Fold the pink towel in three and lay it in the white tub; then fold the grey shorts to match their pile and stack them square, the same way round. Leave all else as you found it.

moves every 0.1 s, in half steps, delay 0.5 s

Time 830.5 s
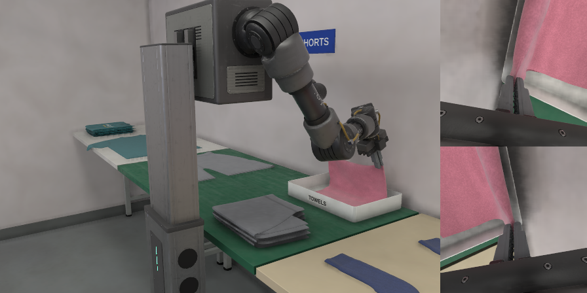C512 R643597613537590522578457546004e580558538 L613601664537590522422543454004e549498678

R506490504 L508488504500500502500
R508484504 L512482507
R508484504 L514480507498500502500
R508484504498500500500 L512480507
R508482506 L512478507
R506482506 L512480507
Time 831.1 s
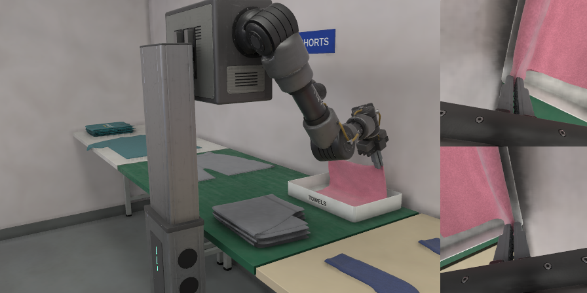C512 R643597613536591522578458546004e580558539 L613600664537590522422543454004e549498678

R506482504 L512480507
R506484504 L510480505
R508482504 L510478505
R508484504 L508478504
R506484502 L508482506
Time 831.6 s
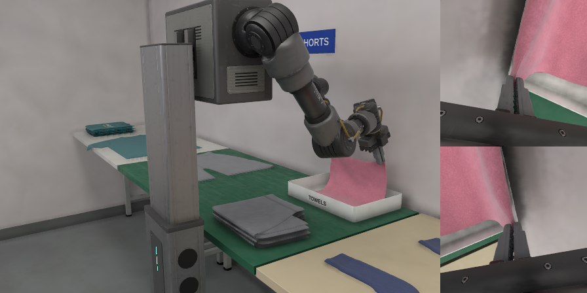C512 R645593615536591521578458547004e581556542 L616595666536591521422542454004e549494678

R504488502 L504488504
L502494502
R500500500 L498498498
R496506498 L494504496e502496498
R492510496 L490510493
